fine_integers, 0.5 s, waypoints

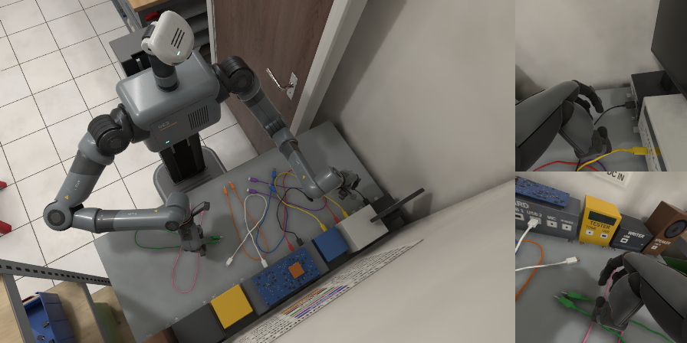R 442 -137 57, 7 24 -97, 88 -47 -6, 9, tips 17 28 108, 26 64 109, 6 44 75, -13 40 67. L 578 431 124, 38 5 -92, 33 -94 9, 13, tips 17 -26 108, 26 -67 109, 6 -44 74, -13 -40 67. Base. Camera 674 -149 1342, -26 25 -93, 53 84 7
44189,-13719,5675,-25327,-15154,-2739,876,1700,2847,10779,2550,6389,10874,560,4358,7469,-1312,4045,6682,57846,43091,12381,30146,5321,6147,1279,1684,-2600,10782,2577,-6676,10899,560,-4381,7439,-1311,-4031,6653,0,0,0

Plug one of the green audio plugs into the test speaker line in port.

44189,-13719,5275,-25437,-15155,-2693,835,1682,2751,10784,2523,6406,10881,560,4359,7480,-1330,3989,6615,57846,43091,11981,30153,5259,6126,1296,1610,-2579,10754,2584,-6651,10904,560,-4355,7404,-1317,-4030,6663,-3,0,-6
